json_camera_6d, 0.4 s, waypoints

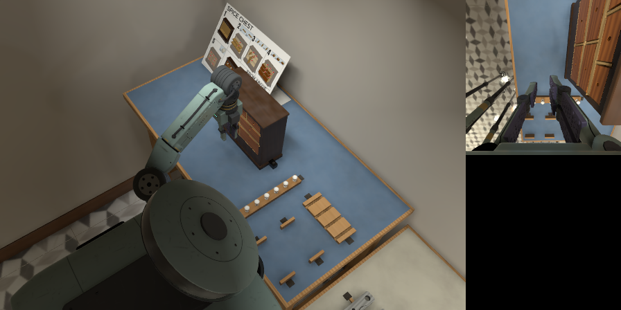R -17 -73 1395, 1 57 82, 82 -48 33, 22. Base. Camera 1339, 0 -58 -82
{"arm": {"position": [-0.017, -0.073, 1.395], "rotation": [-0.579, -0.667, 0.468, 0.815, -0.478, 0.327], "gripper": 0.022}, "base": [0.000, 0.000, 0.000]}

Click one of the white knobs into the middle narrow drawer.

{"arm": {"position": [-0.017, -0.073, 1.395], "rotation": [-0.580, -0.667, 0.468, 0.815, -0.479, 0.327], "gripper": 0.022}, "base": [-0.012, 0.011, 0.000]}
